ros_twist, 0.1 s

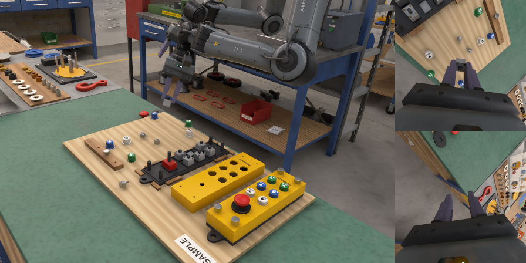R 489 -117 184, 52 15 -84, 77 35 53, 38. L 416 209 145, 28 28 -92, 96 2 30, 23. Base. Camera 239 1216 565, 7 -88 -47, -99 -10 5

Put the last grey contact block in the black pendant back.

right_twist: {linear: {x: 0.000, y: 0.000, z: 0.000}, angular: {x: 0.00, y: 0.00, z: 0.00}}
right_gripper: {position: 0.038}
left_twist: {linear: {x: -0.133, y: 0.204, z: -0.089}, angular: {x: -0.29, y: 0.09, z: 1.09}}
left_gripper: {position: 0.000}
cmd_vel: {linear: {x: 0.000, y: 0.000}, angular: {z: 0.00}}
